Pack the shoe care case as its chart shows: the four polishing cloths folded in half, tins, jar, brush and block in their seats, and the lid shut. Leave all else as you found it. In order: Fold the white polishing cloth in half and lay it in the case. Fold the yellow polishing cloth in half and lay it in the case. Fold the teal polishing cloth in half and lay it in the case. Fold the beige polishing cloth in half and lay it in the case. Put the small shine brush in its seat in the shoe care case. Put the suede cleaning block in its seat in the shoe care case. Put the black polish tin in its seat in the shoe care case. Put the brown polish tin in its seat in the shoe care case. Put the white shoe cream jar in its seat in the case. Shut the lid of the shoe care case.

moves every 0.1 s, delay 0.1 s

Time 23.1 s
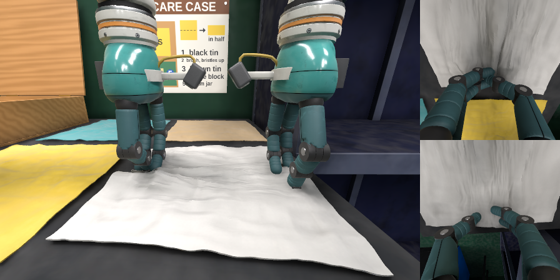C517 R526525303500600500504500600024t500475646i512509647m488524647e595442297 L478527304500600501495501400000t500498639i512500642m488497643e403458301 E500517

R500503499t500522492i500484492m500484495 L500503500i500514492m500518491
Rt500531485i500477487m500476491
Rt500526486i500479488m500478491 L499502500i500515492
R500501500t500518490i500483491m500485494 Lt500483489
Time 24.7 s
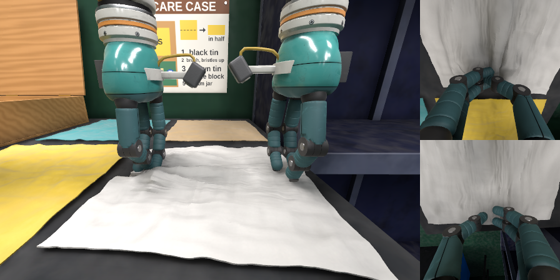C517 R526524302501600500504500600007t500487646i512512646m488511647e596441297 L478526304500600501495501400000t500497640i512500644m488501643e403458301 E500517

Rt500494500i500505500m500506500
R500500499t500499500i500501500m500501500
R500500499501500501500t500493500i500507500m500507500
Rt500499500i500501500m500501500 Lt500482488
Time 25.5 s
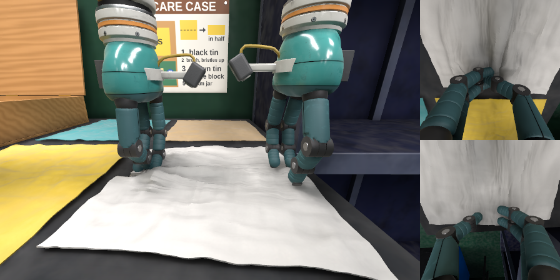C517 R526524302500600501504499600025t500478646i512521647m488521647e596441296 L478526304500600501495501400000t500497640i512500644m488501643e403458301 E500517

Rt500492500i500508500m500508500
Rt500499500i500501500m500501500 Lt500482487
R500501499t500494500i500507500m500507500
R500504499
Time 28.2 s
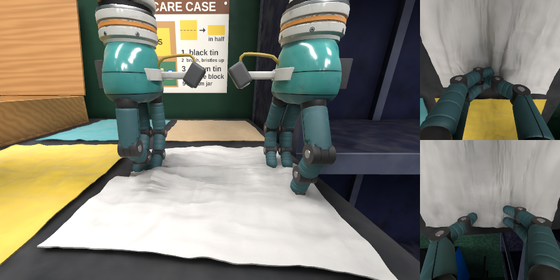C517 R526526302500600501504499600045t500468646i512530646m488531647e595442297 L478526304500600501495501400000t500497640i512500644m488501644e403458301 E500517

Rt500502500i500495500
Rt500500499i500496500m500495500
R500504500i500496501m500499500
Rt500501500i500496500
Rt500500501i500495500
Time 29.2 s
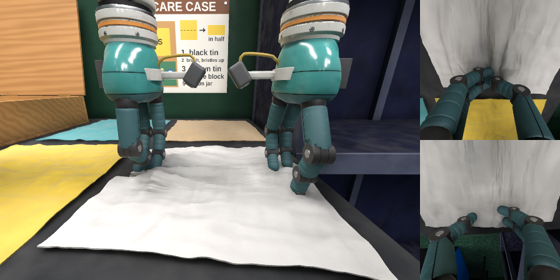C517 R526526302500600502504498600040t500467646i512520647m488530647e595442297 L478526304500600501495501400000t500497640i512500644m488501644e403458301 E500517

Rt500503500i500497499m500498500
Rt500517496i500488495m500488497
Rt500529490i500479491m500479494
Rt500534486i500476489m500475491
Rt500525489i500480492m500480493
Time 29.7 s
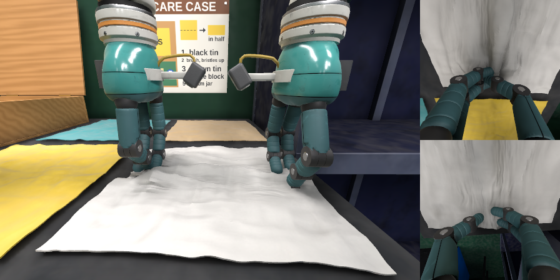C517 R526526302500600501504499600006t500487640i512505641m488515643e595443297 L478526304500600501495501400000t500497640i512500644m488501644e403458301 E500517

R500502500t500514494i500486495m500486495
R500503500i500485495m500489497
R500504500t500513494i500485494m500488496
Rt500514493i500484493m500487495
Rt500515493i500484493
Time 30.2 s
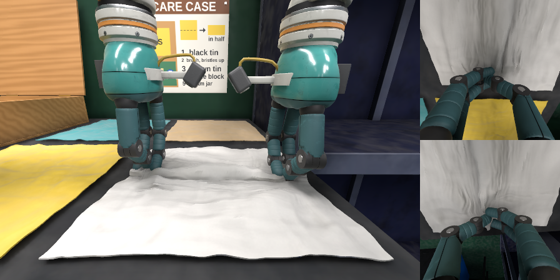C517 R525527302500600502504498600000t500494639i512500642m488506642e595443297 L478526304500600501495501400000t500497640i512500644m488501644e403458301 E500517

Rm500487494
Rt500516492i500483492
Rt500517491m500486494
Ri500482491 L500497500t500486490i500514492m500513492
Rm500485493 L500492500t500497499i500505498m500504498
Rt500518490 L500490500t500513504i500491502m500490502
Ri500481490 L500492500500499500500t500511505i500493503m500492503
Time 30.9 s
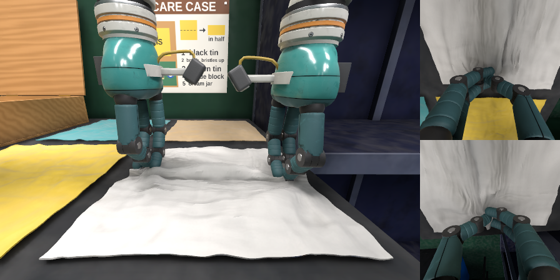C517 R525527302500600502504498600000t500494640i512500643m488506643e595443297 L478525304500600501495501400000t500498640i512499644m488500644e403457301 E500517

L500496499t500518505i500487502m500486502
L500499498500499500500t500512505i500494502m500493502
L500500497500499500500t500516504i500489501m500488502
L500500497500498500500t500504501i500498500m500497500
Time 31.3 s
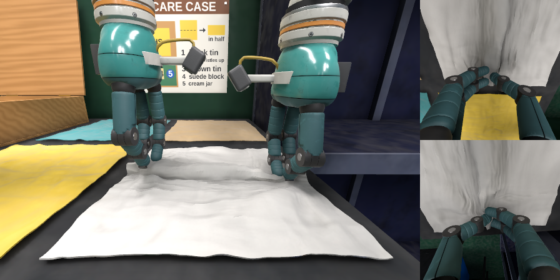C517 R525527302500600502504498600000t500494640i512500643m488506643e595443297 L478523303500600501497501400004t500511645i512489647m488490646e403456301 E500517

L500500496t500509500i500490500m500490500
L500500496500499500500t500502500i500498500m500498500
L500500496t500508500i500491500m500491500
L500500497500499500500t500502500i500498500m500498500
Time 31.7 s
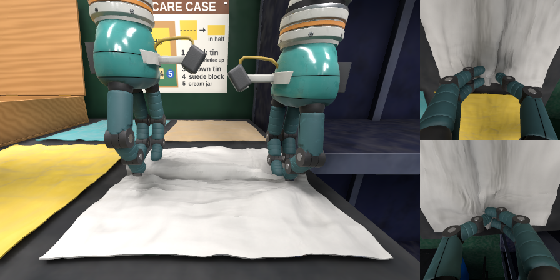C517 R525527302500600502504498600000t500494640i512500643m488506643e595443297 L478522301500600501499501400020t500519646i512482647m488482647e403456301 E500517

L500500498500498500500t500509500i500491500m500491500
L500500498t500501500i500499500m500499500
L500504499t500507500i500493500m500493500
L500509500i500495500m500495500
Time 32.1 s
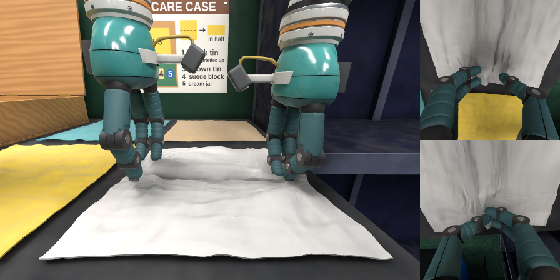C517 R525527302500600502504498600000t500494640i512499643m488506643e595443297 L478522300500600501501501400032t500525646i512476647m488476647e403456301 E500517

L500508500
hold
hold
hold
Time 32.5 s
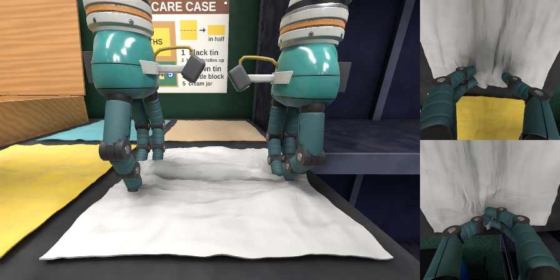C517 R525527302500600502504498600000t500494640i512499643m488506643e595443297 L478525300500600501501501400041t500530646i512471647m488471647e403457301 E500517

hold
L500502501
L500504501
L500505500
L500504500
L500504500
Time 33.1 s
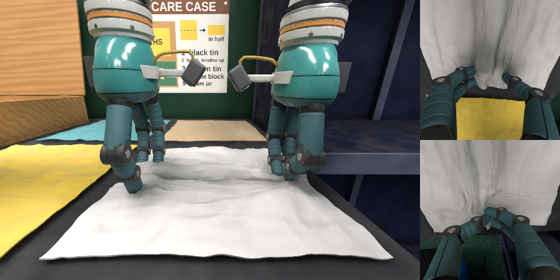C517 R525527302500600502504498600000t500494640i512499643m488506643e595443297 L478526300500600501501501400041t500530646i512471647m488471647e403458301 E500517

L500505500
hold
L500504501
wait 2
Lt500501501
Lt500496500i500505500m500505500
hold
Lt500495500i500506500
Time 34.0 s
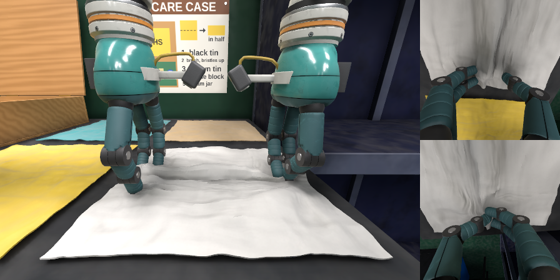C517 R525527302500600502504498600000t500494640i512499643m488506643e595443297 L478526300500600501501501400040t500530645i512473647m488472647e403459302 E500517

Lt500499500i500506500m500506500
Li500506500
Li500506500m500506500
L500504500t500499500i500506500m500501500
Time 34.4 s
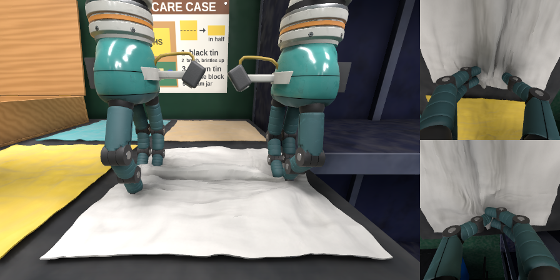C517 R525527302500600502504498600000t500494640i512499643m488506643e595443297 L478526300500600501501501400036t500530646i512480647m488473647e403458302 E500517

Lt500499500i500506500
Li500506500
Rm500484493 Li500506500
Rm500484492 Li500507499
Lt500491498i500508497m500508498
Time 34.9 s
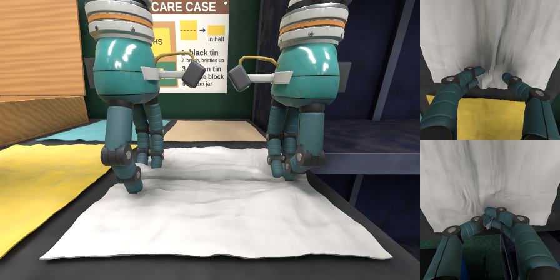C517 R525526302500600502504498600000t500494640i512499643m488506643e595443297 L478526300500600501501501400034t500531646i512485648m488473647e403458302 E500517

Rt500519489 Lt500478493i500517492m500517495
Lt500467486i500524487m500525490
Lt500471486i500521489m500522491
L500501500t500482491i500516493m500516494
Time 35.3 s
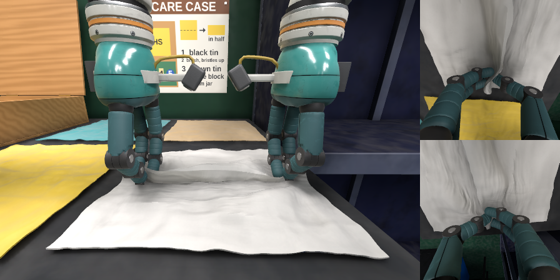C517 R525526302500600502504498600000t500494640i512499643m488506643e595443297 L478527300500600501501501400000t500510639i512499641m488492641e403459301 E500517

Ri500481490 L500502500t500484493i500517493m500509498
L500503500t500483492i500518492m500509497
L499504500t500482491i500519491
Lt500481490m500510496
hold
Lt500480490i500520490
hold
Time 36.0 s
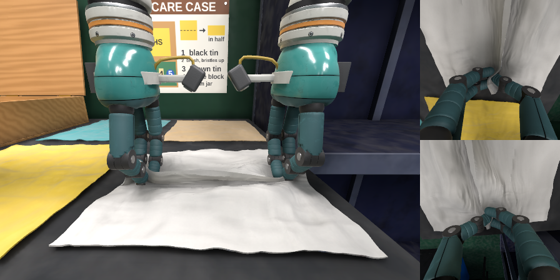C517 R525526302500600502504498600000t500494640i512499643m488506643e595443297 L478527300500600501501501400000t500510641i512500643m488497641e403459302 E500517

L499504500m500510495
R500502498 L499501500t500479489i500521489m500511495
R500498498 L499498500
R501493499499500499500i500481489 L499493501t500479488m500512494
R501488499t500520489m500483492 L500488501t500478488i500522488m500512494
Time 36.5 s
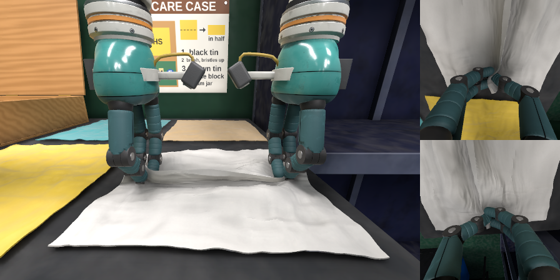C517 R525525301500600501504499600000t500494641i512497644m488506644e595442297 L478526300500600501501501400000t500510642i512499645m488497642e403459301 E500517

R501485500 L500485501500500501500
R500484500500499500500t500520488i500482489m500483491 L499484501
R500483500m500482491 L499484501t500477487i500523487m500513493
R501483500 L499484501
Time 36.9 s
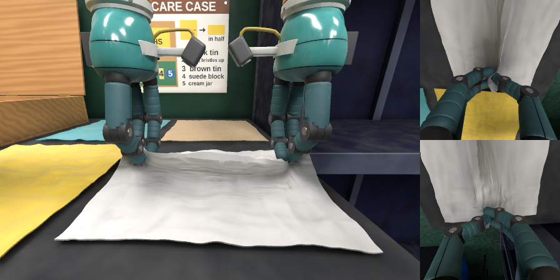C517 R525519301500600501503499600000t500495641i512497644m488506644e596440296 L478520300499600501501501400000t500510642i512499645m488497642e403455301 E500517

R501484500t500520487 L500484500
R501484500499499499500t500521487m500482490 L500484500
R500484500 L499485501
R500484500e501490495 L499485501
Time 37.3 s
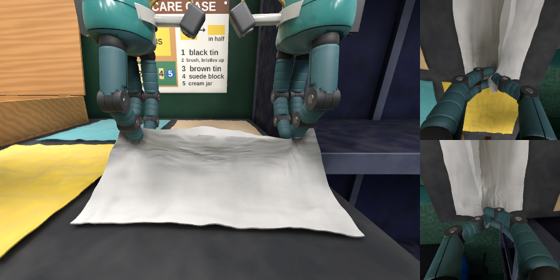C517 R526511301501600500503500600000t500495641i512496644m488506644e597436294 L478513301499600501501501400000t500510642i512500645m488498642e402452300 E500517

R501484500i500481488e502490494 L500484501
R501483500e501492495 L500484500
R501484500e502492495 L499485500
R500484500 L499485501
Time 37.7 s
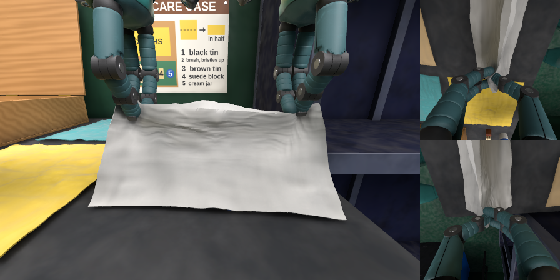C517 R526504301501600500503500600000t500495641i512496644m488506644e598432291 L478506301499600501501501400000t500510642i512500645m488498642e402448299 E500517

R500484499500499500500 L499485501
R501484499 L499485501499501500500e500491497
R501484500 L500484500e499488496
R500483500 L500484500500500500500e499491497
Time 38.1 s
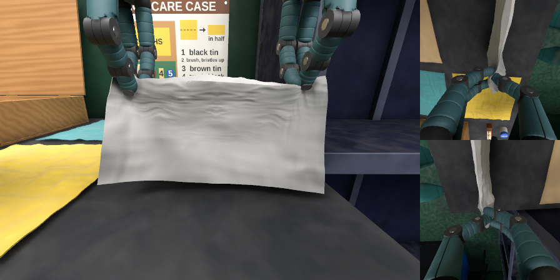C517 R526497301500600500502500600000t500495641i512496644m488506644e598429289 L478499301499600500500500400000t500510642i512500645m488498642e402444298 E500517

R500483500 L499484501i500524486
R501484500 L499485501
R501484500 L500485501
R501484500500499500500 L500485500t500476486
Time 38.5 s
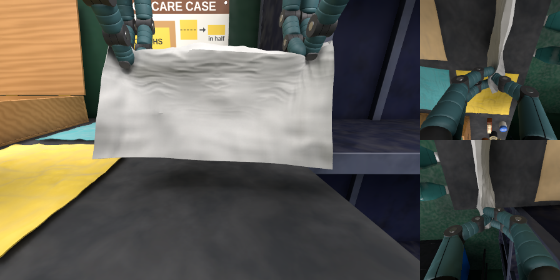C517 R526489301500600500502500600000t500495641i512496644m488506644e599427288 L477492301500600500500500400000t500510642i512500645m488498642e403441297 E500517

R501485500 L499486500
R500487501 L499488500
R500490500 L499490500
R501493500i500481488 L500493500
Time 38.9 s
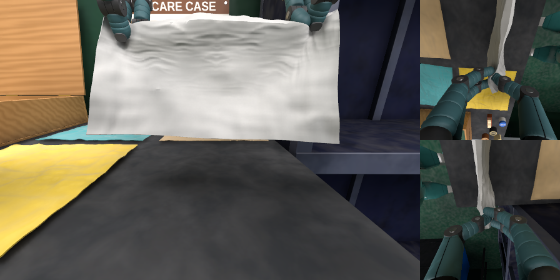C517 R526483301500600500501500600000t500495641i512496644m488506644e599425286 L477486301499600500500500400000t500510642i512500645m488498642e403438296 E500517

hold
Lm500513493
R500500500
Rm500481490
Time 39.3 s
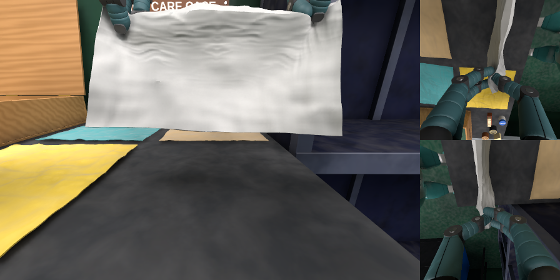C517 R526481301500600500501500600000t500495641i512496644m488506644e599424286 L478484301499600500500500400000t500510642i512500645m488498642e403438296 E500517

hold
R500500501 L500500501500501500500
R500499501
R500499501 L500500501
R500499501499499500500 L501499500499501500500
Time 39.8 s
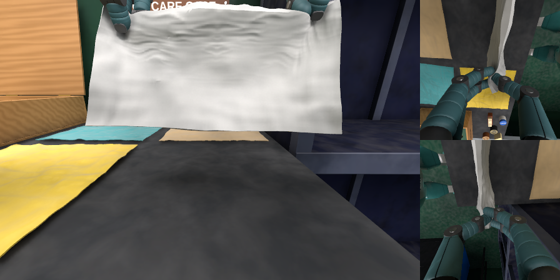C517 R526481301500600500501500600000t500495641i512496644m488506644e598424286 L478484302500600500499500400000t500510642i512500645m488498642e403438296 E500517

R500499501
L500500500500500500500
hold
hold
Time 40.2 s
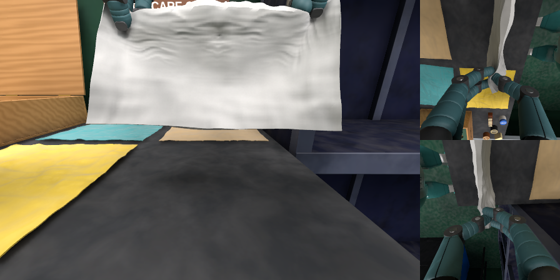C517 R526480301500600499500501600000t500495641i512495644m488506644e598424286 L478484302500600499499499400000t500510642i512500645m488498642e404438296 E500517

L500501501
B500502500
B501505500
B501508500
B501510500
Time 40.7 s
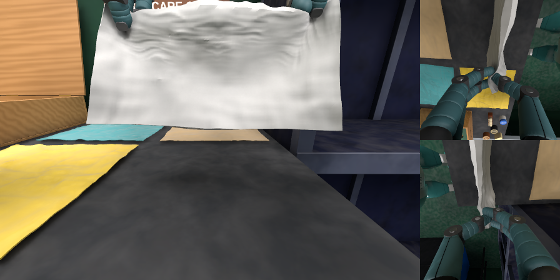C517 R526480301500600499500501600000t500495641i512495644m488506644e598424286 L478484302500600500499500400000t500510642i512500645m488498642e404438297 E500517

B501513500
B502515500
B502518500
B503520500
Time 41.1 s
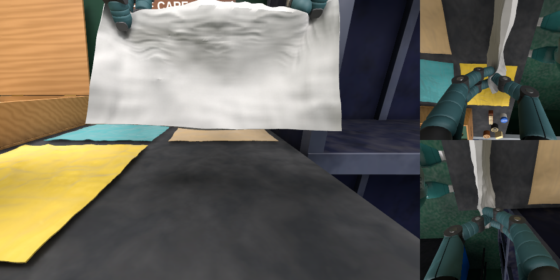C517 R526480301500600499500501600000t500495641i512495644m488506644e598424286 L478484302500600500499500400000t500510642i512500645m488498642e404438297 E500517

B503522500
B503524500
B503527500
B503529500
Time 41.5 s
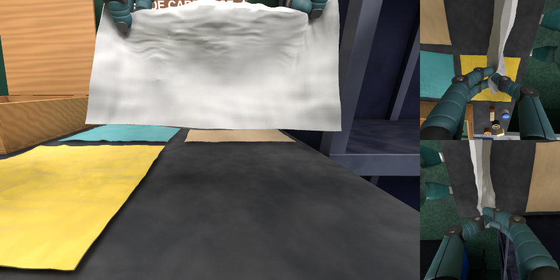C517 R526480301500600499500501600000t500495641i512495644m488506644e598424286 L478484302500600500499500400000t500510642i512500645m488498642e404438296 E500517

B504530500
B504531500
B504533500
B504535500
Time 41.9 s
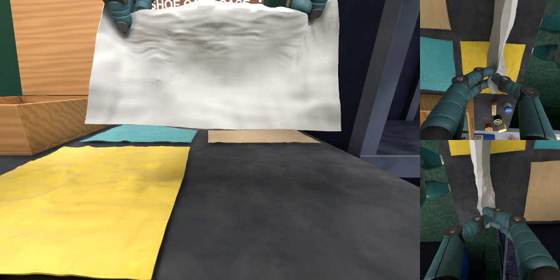C517 R526480301500600499500501600000t500495641i512495644m488506644e598424286 L478484302500600500499500400000t500510642i512500645m488498642e404438296 E500517

B505536500
B505536500
B504537500
B504538500
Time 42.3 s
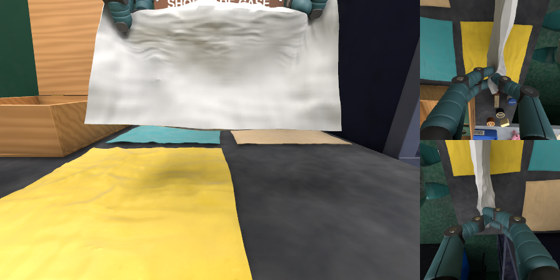C517 R525480301500600499500501600000t500495641i512495644m488506644e598424286 L478484302500600500499500400000t500510642i512500645m488498642e404438296 E500517

B505539500
B505539500
B505540500
B505539500
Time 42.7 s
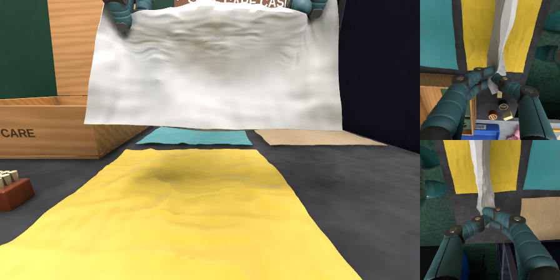C517 R526480301500600499500501600000t500495641i512495644m488506644e598424286 L478484302500600500499500400000t500510642i512500645m488498642e404438296 E500517

B505539500
B504538500
B504538500
B505537500
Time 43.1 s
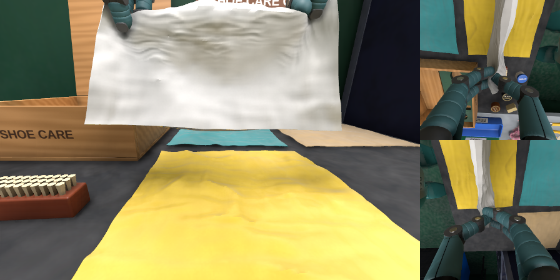C517 R526480301500600499500501600000t500495641i512495644m488506644e598424286 L478484302500600500499500400000t500510642i512500645m488498642e404438296 E500517

B505536500
B504535500
B504533500
B504532500
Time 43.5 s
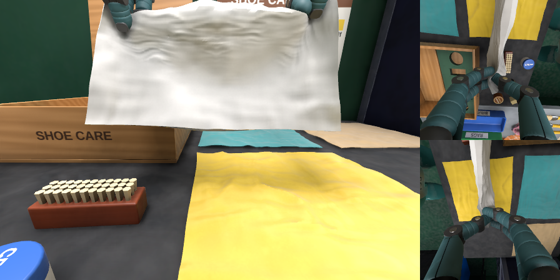C517 R526480301500600499500501600000t500495641i512495644m488506644e598424286 L478484302500600500499500400000t500510642i512500645m488498642e404438296 E500517

B504531499
B504529499
B503527500
B503525501
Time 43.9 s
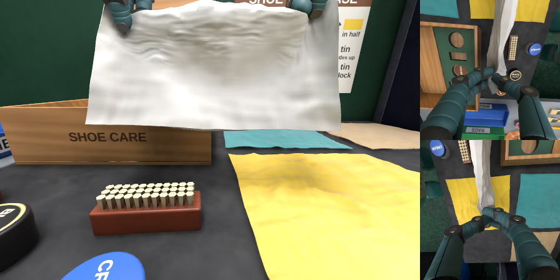C517 R525480301500600499500501600000t500495641i512495644m488506644e598424286 L478484302500600500499500400000t500510643i512500645m488498642e404438296 E500517

B503523500
B502520500
L500500500 B502518500
B502516500
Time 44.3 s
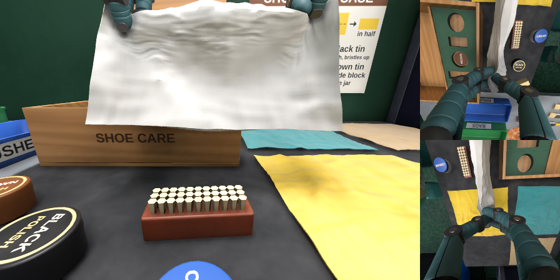C517 R525480301500600499500501600000t500495641i512495644m488506644e598424286 L478484302500600500499500400000t500510643i512500645m488498642e404438296 E500517

B502514500
B501511500
B501508500
B501506500
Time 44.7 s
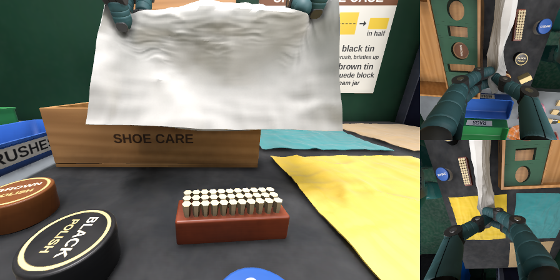C517 R525480301500600499500501600000t500495641i512495644m488506644e598424286 L478484302500600500499500400000t500510643i512500645m488498642e404438296 E500517

hold
hold
hold
hold
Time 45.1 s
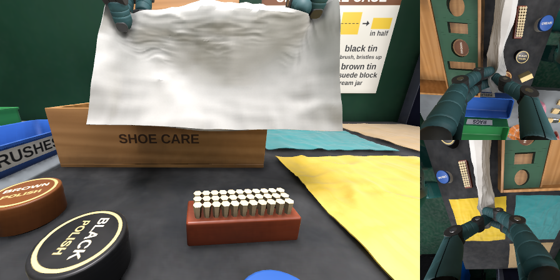C517 R525480301500600499500501600000t500495641i512495644m488506644e598424286 L478484302500600500499500400000t500510643i512500645m488498642e404438296 E500517

hold
hold
R500500500 L500500500
hold
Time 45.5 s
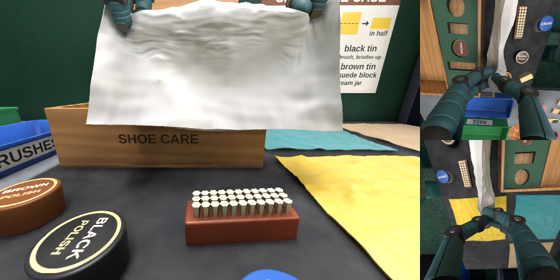C517 R525480301500600499500501600000t500495641i512495644m488506644e598424286 L478484302500600500499500400000t500510643i512500645m488498642e404438296 E500517

hold
hold
hold
hold
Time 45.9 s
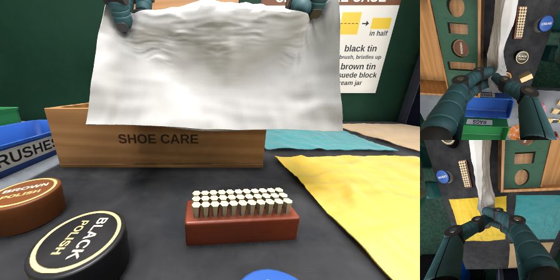C517 R525480301500600499500501600000t500495641i512495644m488506644e598424286 L478484302500600500499500400000t500510643i512500645m488498642e404438297 E500517

hold
hold
hold
R496501502 L495501502
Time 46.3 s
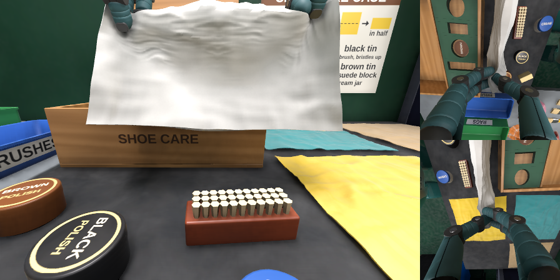C517 R525480301500600499500501600000t500495641i512495644m488506644e598424286 L478484302500600500499500400000t500510643i512500645m488498642e404438297 E500517

R491502505 L490501505
R486503508501500500500 L485502508501500500500
R483503510 L482503510
R481504512501500500500 L481504512501500500500
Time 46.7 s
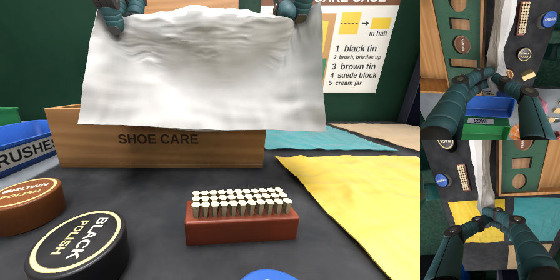C517 R522481303500600500500500600000t500495641i512495644m488506644e594424288 L474484304500600500499500400000t500510643i512500645m488498642e400439295 E500517

R481505514502500500500 L480504514
R482505514 L480504514502500500500
R483505515502500500500 L482505514
R485505515 L484505515
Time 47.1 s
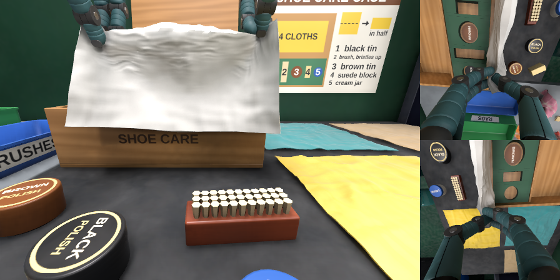C517 R513483309500600501501499600000t500495641i512495644m488506644e586425293 L466486310500600502499502400000t500510643i512500645m488498642e394442291 E500517

R487506516501500500500 L486505516501500500500
R489506516502500500500e488501505 L489505516502500500500
R492506516e490501504 L491505515
R495506517502500500500e492503504 L493506516502500501500
